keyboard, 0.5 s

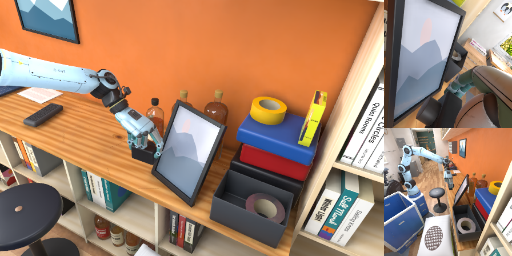R -127 602 725, 6 100 -8, 92 -8 -37, 85, tips 18 6 148, 28 109 150, 8 109 149, -12 51 67, -26 49 60. Camera 784, 4 57 82, 100 -7 0

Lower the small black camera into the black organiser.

> d87 r19 s71 q16 x15
